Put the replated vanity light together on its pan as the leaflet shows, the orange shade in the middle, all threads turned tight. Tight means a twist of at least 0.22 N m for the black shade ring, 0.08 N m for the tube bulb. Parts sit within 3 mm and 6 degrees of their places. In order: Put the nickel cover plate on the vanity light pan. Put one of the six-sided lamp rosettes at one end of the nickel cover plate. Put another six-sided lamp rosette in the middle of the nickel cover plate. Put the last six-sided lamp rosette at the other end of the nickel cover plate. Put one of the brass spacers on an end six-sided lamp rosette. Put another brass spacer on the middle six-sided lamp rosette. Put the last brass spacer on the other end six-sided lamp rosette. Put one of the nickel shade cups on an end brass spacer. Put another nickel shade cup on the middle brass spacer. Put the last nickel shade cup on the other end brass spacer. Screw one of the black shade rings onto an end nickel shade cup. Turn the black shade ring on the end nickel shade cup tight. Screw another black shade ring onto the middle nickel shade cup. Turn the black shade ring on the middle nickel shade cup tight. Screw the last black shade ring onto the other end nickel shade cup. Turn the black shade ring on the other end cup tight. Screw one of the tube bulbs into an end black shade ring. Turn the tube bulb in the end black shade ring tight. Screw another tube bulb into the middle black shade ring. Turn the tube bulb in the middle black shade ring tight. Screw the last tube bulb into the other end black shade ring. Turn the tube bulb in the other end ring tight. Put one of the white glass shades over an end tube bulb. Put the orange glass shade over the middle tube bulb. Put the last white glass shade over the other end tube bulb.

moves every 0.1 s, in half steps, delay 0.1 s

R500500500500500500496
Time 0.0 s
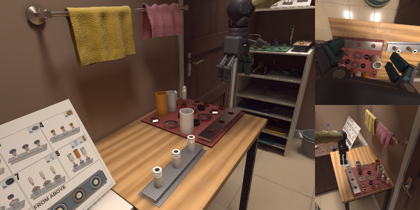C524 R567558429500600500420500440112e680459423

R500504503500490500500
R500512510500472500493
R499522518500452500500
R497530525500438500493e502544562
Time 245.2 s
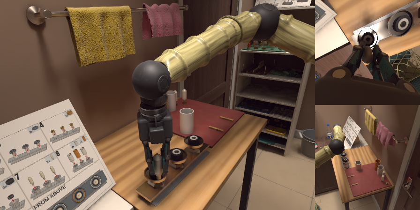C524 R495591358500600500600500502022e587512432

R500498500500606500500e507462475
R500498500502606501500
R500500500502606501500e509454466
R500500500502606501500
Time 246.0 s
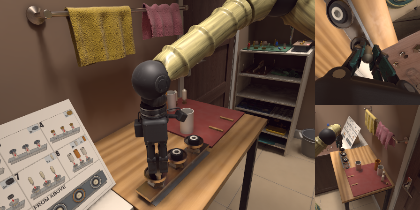C524 R495591358500600500494500400022e591492417

R500498500501614502500e511452440
R502498499501614502500
R502498499500616500500e510456430
R500498500502610499500e507462431
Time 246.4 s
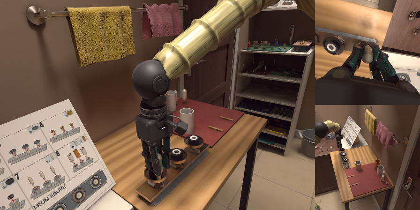C524 R495591358500600499420499441022e593482405

R499500498502598499500
R500498500502572501500
R500498500501534502500
hold
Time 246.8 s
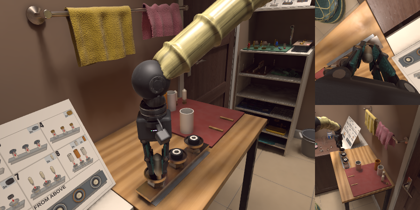C524 R495591358500600500400500509021e594475391

hold
hold
R500500500502472499511e497512524
R500500500502440499500
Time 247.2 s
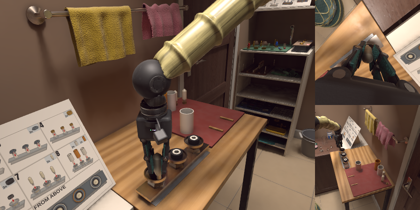C524 R495591358500600500401500512021e595474390

R501502502500414500500
R499500498500394500500e492538571
R501500498499386498500
R500502500499384498500e490548570
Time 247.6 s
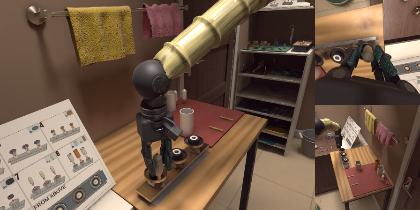C524 R495591358500600500412500452033e593480402

R500502500500386500500
R500500500500388500500e489548555
R500500500500388500500
R500502500500392500500e489550547
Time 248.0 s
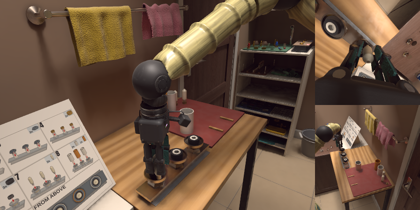C524 R495591358500600500481500402033e591491416

R499502498500390500500
R500502500499388498500e488548537
R500500500501392498500e489548534
R500500500500394500500
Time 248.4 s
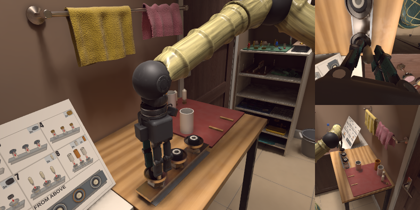C524 R495591358500600500562500421033e589501426

R501502498500394500500e492542528
R502500499500394500500
R500502500500394500500e492540521
R500502500500396500500e491542519
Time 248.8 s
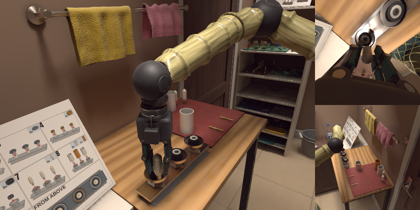C524 R495591358500600500600500491033e587510432

R499500498500396500500e490540516
R499500498500396500500
R500500500502398499500e493534512
R500500500502412499500
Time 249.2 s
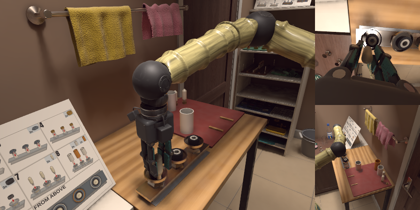C524 R495591358500600500576501565033e586519436

R500502500499428498480e494526508
R500500500499456498500
R502500499500484500500
hold
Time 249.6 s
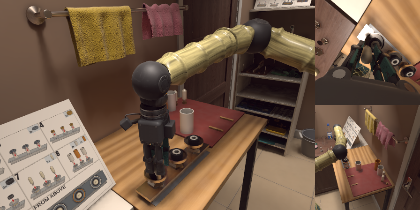C524 R495591358500600500532500595022e585524437

R501500498500502500500
R499500498500518500500
R499500498500540500500e501490496
R499498498500568500500
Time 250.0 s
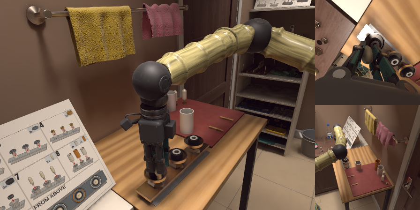C524 R495591358500600500536500593022e585523437

R500500500498590501500e505472490
R502498499500600500500e508472491
R502500499501604502500
R499500498501604502500e507464483
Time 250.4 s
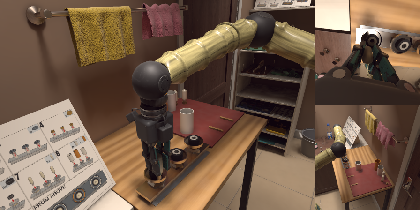C524 R495591358500600500584500554022e586518435

R499498498500604500500
R500498500500606500500e506462479
R500498500500606500500
R500500500501606502500e507460475
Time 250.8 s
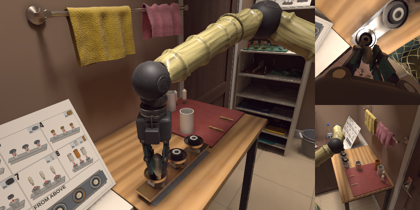C524 R495591358500600500597500477022e588510431

R500498500501606502500
R500498500500606500500e509456466
R500498500502606499500e507456462
R500498500502608499500
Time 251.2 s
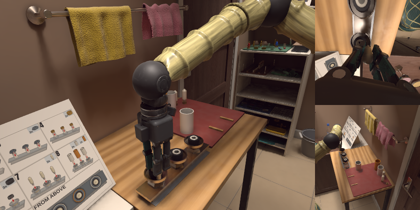C524 R495591358500600499550499413022e589500425

R500498500502610501500e510452455
R500498500502612501500
R500500500500612500500e509452447
R500498500500614500500e510454443
